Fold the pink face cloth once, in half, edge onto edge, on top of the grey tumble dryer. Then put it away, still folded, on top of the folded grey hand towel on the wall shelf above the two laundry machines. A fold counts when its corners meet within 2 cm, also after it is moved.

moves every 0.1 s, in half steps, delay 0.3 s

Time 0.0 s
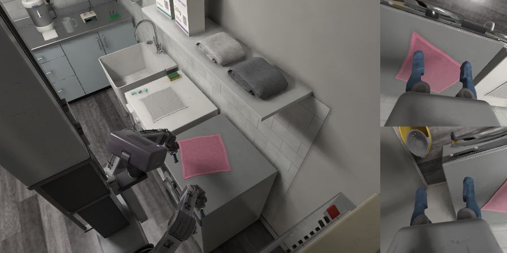C549 R488812380500600500450500587072e475722331 L453812462500600500450500587072e415719428

hold
B500502499
B501508496
B503517493
B504526489
B505534486
B506541483
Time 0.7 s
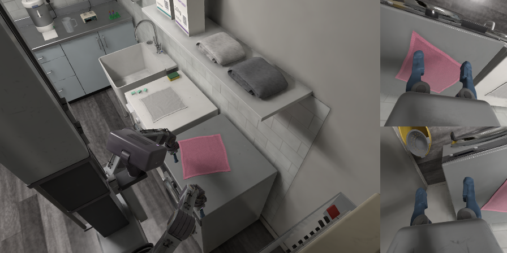C549 R487812382500600500451500587072e474722333 L453812465500600500451500587072e415719431

B507548480
B509554477
B510559474
B510563473
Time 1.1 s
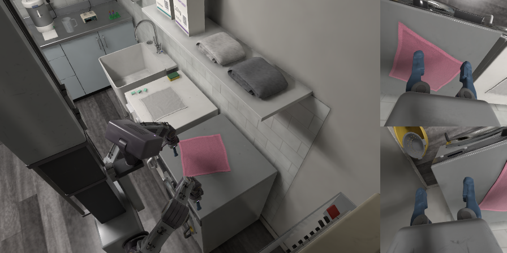C549 R483812394500600500456500590072e467722346 L452812478500600500455500590072e413719446

B511566472
B511569471
B512570470
B512570470
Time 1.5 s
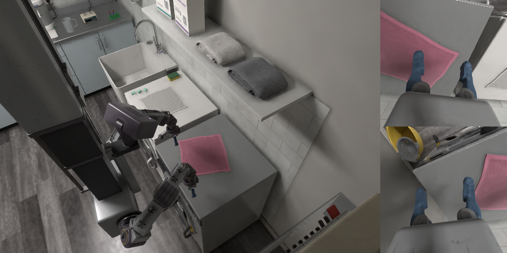C549 R477812413500600500463500593072e458722366 L454812500500600500463500593072e412719471

B511569470
B511567471
B511564473
B510559475
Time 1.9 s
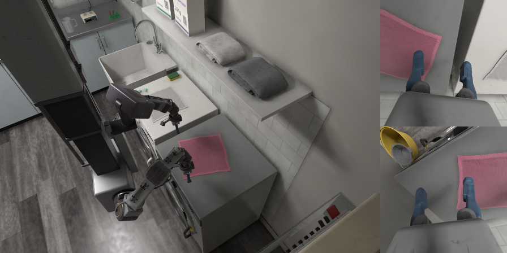C549 R473812435500600500472500596072e449722390 L457812524500600500471500596072e413719498

B509555476
B508549478
B506543482
B505535485
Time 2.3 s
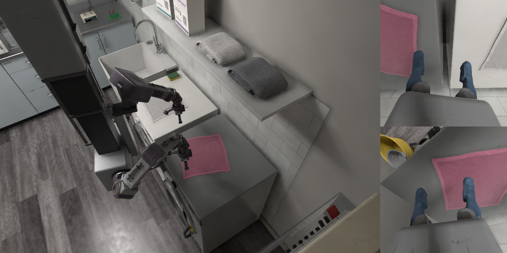C549 R471812455500600500479500598072e443722411 L462812544500600500479500598072e416719522

B504528488
B503520491
B502511495
hold
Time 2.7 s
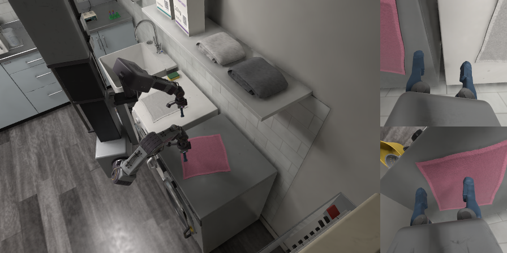C549 R470812467500600500484500599072e441722425 L465812556500600500484500599072e418719536

hold
hold
hold
hold
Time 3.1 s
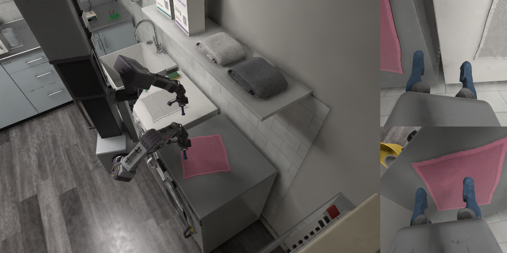C549 R470812468500600500485500599072e440722427 L466812558500600500485500599072e419719539

hold
R500512487501500489494 L498512473501500489494
R503524476503500478487 L496524449503500478487
R502536461506500467500 L493536420506500467500
R502540455506500460479 L491540406506500460483
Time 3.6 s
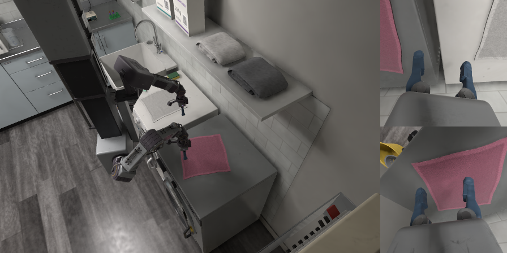C549 R470812468500600500485500599072e440722427 L466812558500600500485500599072e419718539

R502542453507500456500 L491542400505502456500
R502542453507502456483 L490542398507502456492
R501544451507502456500 L490544396507502456500
R502544449507500456491 L488544397507500456489
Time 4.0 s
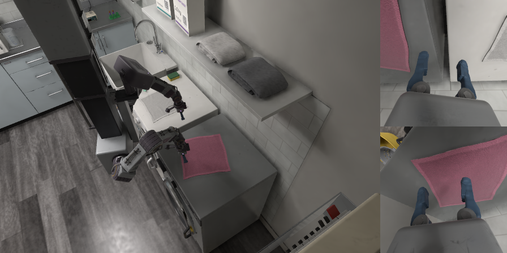C549 R470818463517598503485500599056e440720424 L466818546518598503485499599051e417716533

R501542451506500454500 L488544399506500454500e536532423
R501542451506500454491 L488542399504502454490e543546419
R500538456507500458500 L489540403505502456500e546558416
R500534460507500462500 L490534411502504461500e543566411
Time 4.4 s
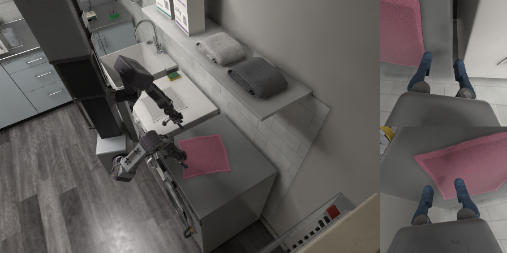C549 R471825455541591506486500599036e441722426 L464825530541591507485499599036e421718522

R500522473506498473500 L493522433502504472500e528552430
L496512461
hold
R502502499499500498500 L501502496499500498500
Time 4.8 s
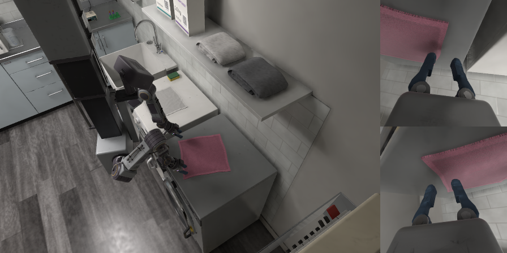C549 R471831447560579508486500599030e445729435 L462831515560579510485499599030e427727509

hold
hold
R497514499 L497514499e514516504
R497528499e523534505 L497530497e528534510
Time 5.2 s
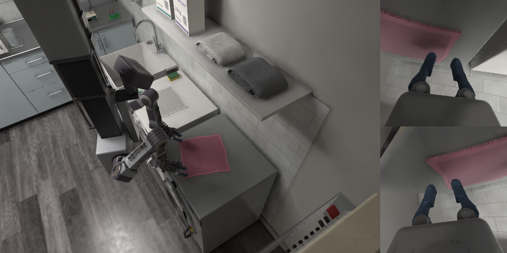C549 R471832447564577510485500599030e445731436 L462832512564577509486500599030e428729507

R495546497e537556503 L495546497e542554514
R497554497e539566504 L495554497e545564517
R497550499 L497550499e539560517
R498540501 L497538499e529548518
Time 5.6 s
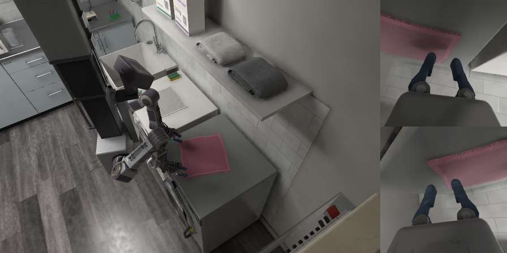C549 R471835446563577509486500599030e448735437 L462835512563577509486500599030e432733508

R498526501 L498526501e521536519
R499518498500500500492e513524496 L500518500500500500493e516526518
R500510500e510516493 L499512498e512520519
R499508503500500500490e508512493 L499508496500500500490e510516518
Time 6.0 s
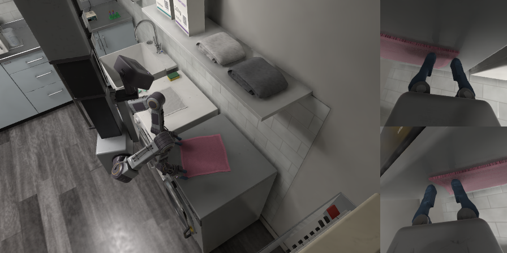C549 R470842446564577509486500599030e452743438 L461842511563577509486500599030e437741511

L501508496500500500490e508516518
R499508503498500501490 L501508496500500500490e508514518
R498506501498500501490 L499508496501498502490e508514518
R498506501496500501491 L498508494501498502491e510514518
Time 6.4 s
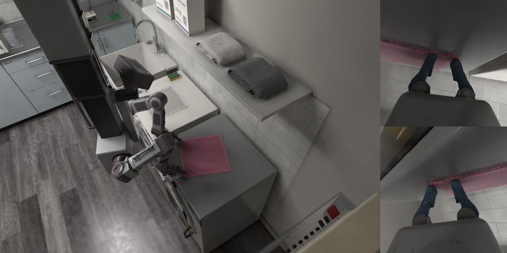C549 R470843447564576510485499599023e453744437 L461843511564576509486500599024e439743514

R498506501496500501494 L498506494501498502493e508514518
Le508512518
hold
hold
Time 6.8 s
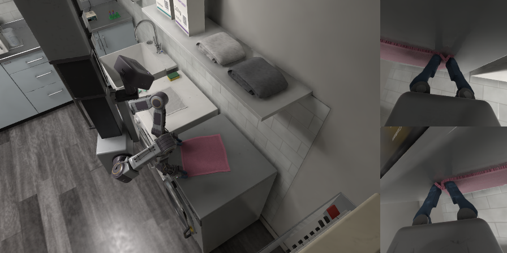C549 R470843448564576510485499599007e453744438 L462843510564576509485500599007e440745516

hold
R497504497
hold
hold
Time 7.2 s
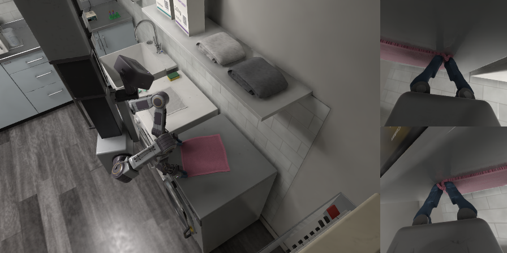C549 R470843448564576510485499599005e453744438 L462843510564576509485500599005e440746518

R501488497497500505500 L500488500499500504500
R506468498497500509500 L507468502499500511500
R517446501498500513500 L518446505498500513500
R533432506498500513500 L533430506498502513495
R552428511499500515500 L553428508498502513500
R569430513499500515500 L568430509499502515500
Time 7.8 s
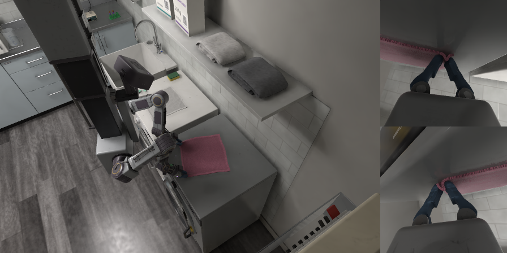C549 R471841448562578509485500599005e452739433 L462841510562578509485500599004e438740522

R590440517499500515500 L593442514497500516500
R610454521499498515500 L611454519497500516500
R625470523499498515500 L625472523496500514500
R634486524499500515500 L634486524496502514500
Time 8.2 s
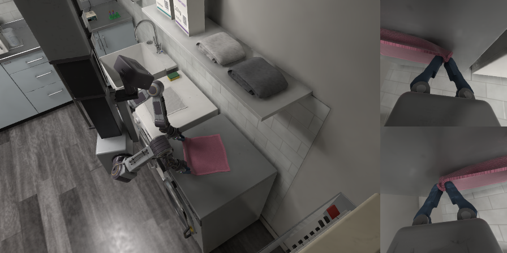C549 R479830449555583508486500599005e448729421 L470830511555583509485499599003e432731533

R636506523499500515500 L636506525498502513500
R631524523498500513500 L632522525498500513500
R622540519498500513500 L623538523498500513500
R609548519498498513500 L609550519498500513500
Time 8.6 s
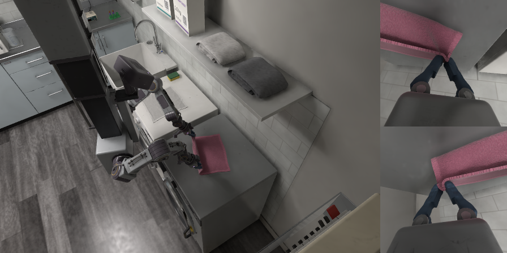C549 R498826453548587507486500599005e450732420 L490826515548588507485500599002e434734536

R593550516498500513500 L594552518498500513500
R576548515498500513500 L578550513497500511500
R558542511499500511500 L560542510499500511500
R545536509499500509500 L544536507499500509500
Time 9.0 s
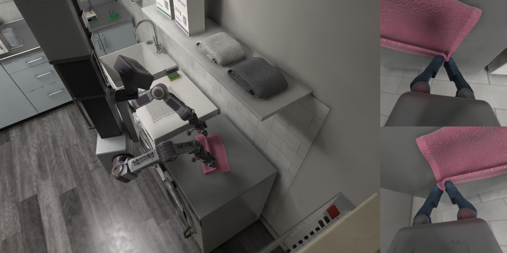C549 R518832456540591506486500599005e457746427 L509832518540592506485500599002e441748530

R532526507498500507500 L530526503500500506500
R521520506 L520518502499500504500
R511512503499500503500 L511512501
L506506500501500502500
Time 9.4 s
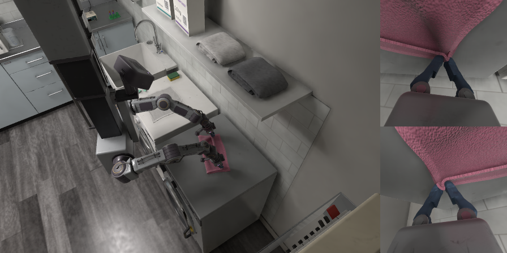C549 R527838458534594505486500599005e459759432 L519838520534594505485500599002e445762524

hold
R500502500
hold
hold
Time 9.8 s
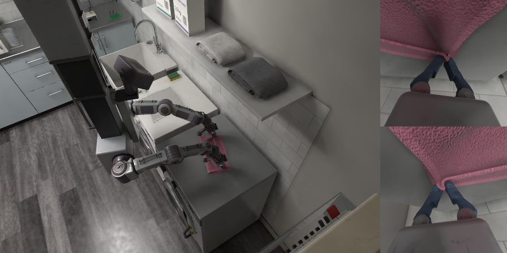C549 R529840458532595505485500599005e459763434 L521840520532594505485500599002e445767522

R501500497500500500520 L499502503500500500521
R502500493500500500540 L498500507500500500540
R501496489 L499496509500500500540
R501486491500500500540 L499486511499500498540
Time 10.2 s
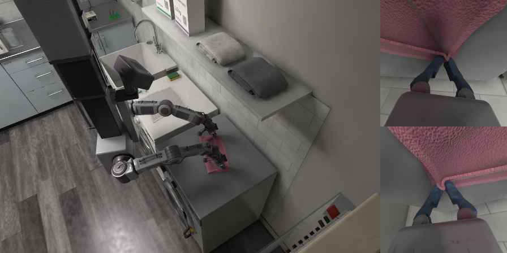C549 R529840458532594505485500599006e459763434 L521840520532595505485500599002e445767522

R502464493502500493536 L501466508502500493540
R503444497502500487500 L502444506502500487533
R504434499503500478500 L503434501504500480500
R504436499503500476500 L502436499503500476500
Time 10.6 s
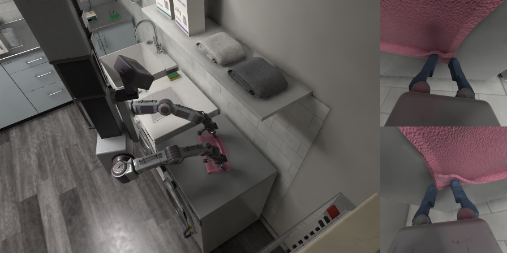C549 R530838457533594505486500599036e459761433 L521838522533594505485500599030e445764524

R501452502503500476500 L502452499503500476500
R503468501504500480500 L502468499502500480500
R501484502 L502482499502500487500
R500492500502500493500
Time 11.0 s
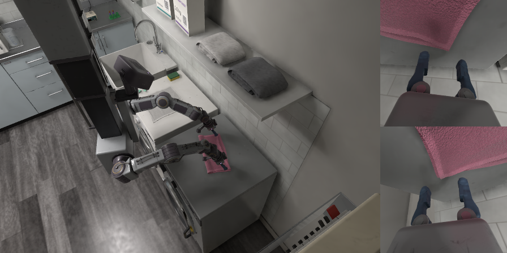C549 R530828456544589506486500599054e458750429 L521828522544589507485500599054e443753528

hold
hold
hold
hold
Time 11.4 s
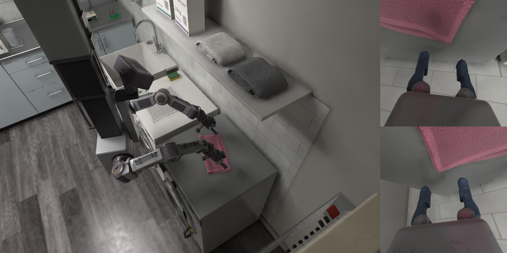C549 R530826457549587507486500599054e457747427 L522826522549587507485500599054e442750529

R520516502499500498486 L508516504501500497486
R539534502501500496476 L517534507501500496476
R549560503502500493500 L522560510502502493500
R547576504501500491500 L523576507501502491500
R532574502 L514574506
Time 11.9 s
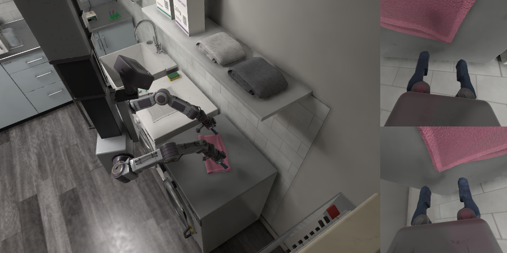C549 R533828457550586507486500599053e458750429 L522828522550586508485500599048e442752529

R515562501500500494500 L507562502500500494500
R507542502 L503540503
R503526501501500497492 L502526499499500498493
R501514504 L501514497
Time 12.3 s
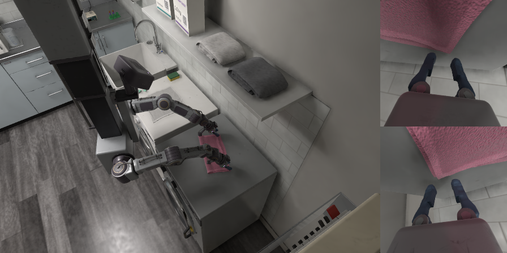C549 R539839457553584508486500599030e459764432 L525839523553584508486500599030e444762528

R500506506500500500485 L502506493500500500485
R499504509 L501504489
R497502511500500500492 L501502489500500500491
R497500511 L501500489
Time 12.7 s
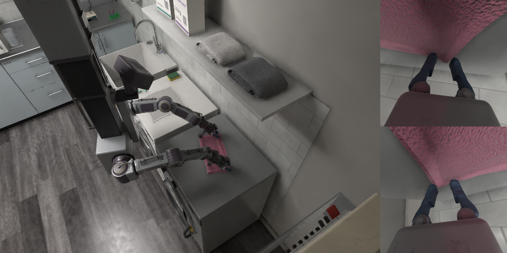C549 R539842457554584508486500599017e459767432 L526842523554584508486500599017e445764528

R498500513500500500495 L503500489500500500495
R498500513 L503500489
R497500511 L503500489
L501500491
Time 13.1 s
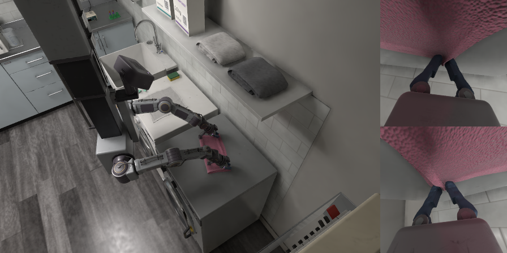C549 R539842459554584508486500599005e459768433 L526842521554584508486500599004e445765526

R499500504 L500500494
hold
hold
hold
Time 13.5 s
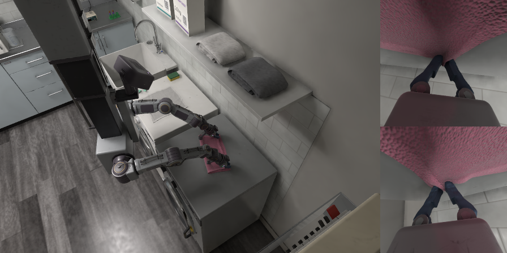C549 R538842461554584508486500599004e459768434 L526842520554584508486500599004e445765525

R496480499 L494478500
R487456498 L485454499
R468422493 L469422495e486414530
R446400490 L451400493
R426388486e475360449 L433390488
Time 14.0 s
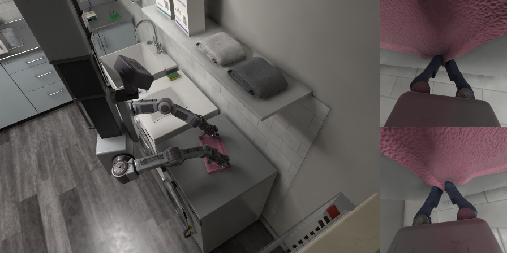C549 R538841461554584508486500599004e459765434 L526841520554584508486500599004e444762526

R413392486 L424392487
R425414489 L437416487
R449446491 L463446491
R497494497 L510494499
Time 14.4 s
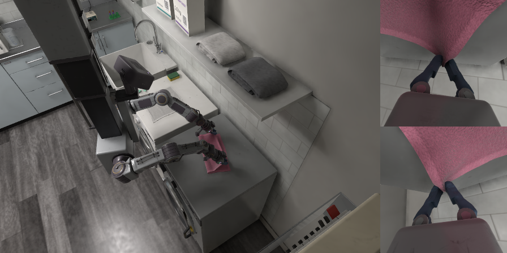C549 R530826459554584508486500599004e456744427 L518826519554584508486500599004e440744532

R541536504 L552536506
R570572509 L577572511
R577590511 L581590511
R568594509 L568594509
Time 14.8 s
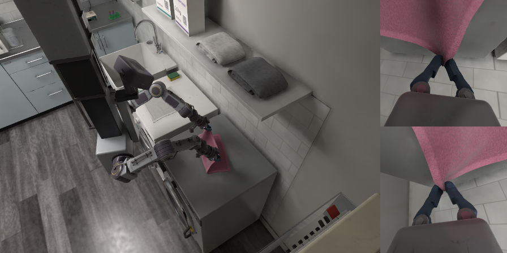C549 R523819458554584508486500599004e454740425 L514819517554584508486500599004e438741532

R553588508 L553588508
R535570505 L537570503
R520550504 L521550501
R511528503 L511528501
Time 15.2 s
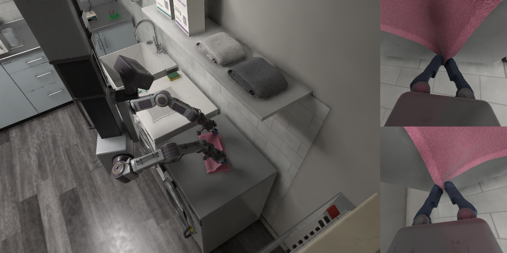C549 R535832460553584508486500599004e459758431 L526832519553584508486500599004e444760526

R505514503 L506514500
R503506501
hold
hold
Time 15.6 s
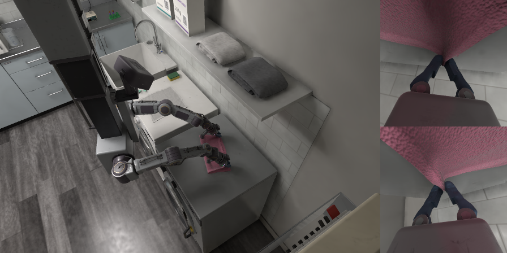C549 R538840460553584508486500599004e459766434 L529840520553584508486500599004e445768523

L500500500
R499500498500500500520 L500500500500500500520
R500500494 L500500506
R503500489500500500540 L499500511500500500539
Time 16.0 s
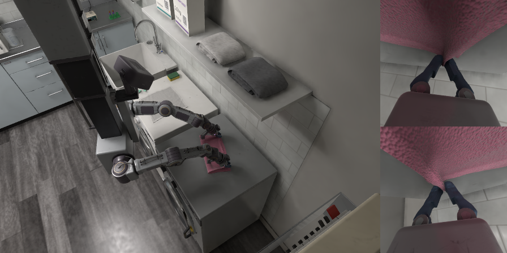C549 R539840460554584508486500599004e459767434 L530840520554584508486500599004e445769523

R503498484 L497498518
R503490484 L497490518
R502466487 L498466513
R502440493 L500440506
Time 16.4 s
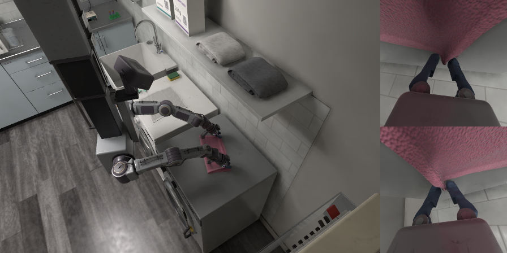C549 R539840459554584508486500599019e459766433 L529840521554584508486500599026e445768524

R501422497 L501422502
R500420500 L500420500
R499440498 L498440501
L498466501
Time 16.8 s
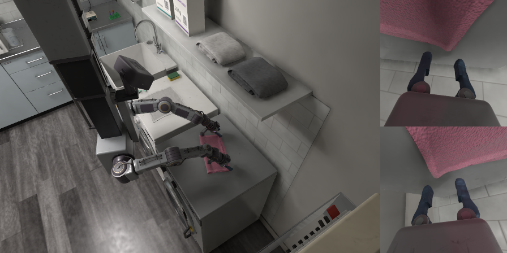C549 R539833457554584508486500599044e459760431 L529833523554584508486500599044e444762526

hold
hold
hold
hold
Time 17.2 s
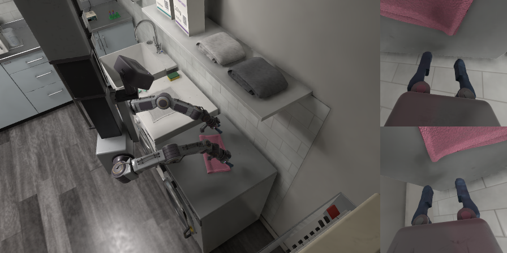C549 R539825457554584508486500599044e458754430 L529825523554584508486500599044e444756527

R494522500504500501506 L495524497496500499506
R487548500507500502510 L488548495492498501510
R484576501512498505500 L486576494487498500500
R485590501514498506500 L486588494485498501500
R490582501 L491582497487500500500
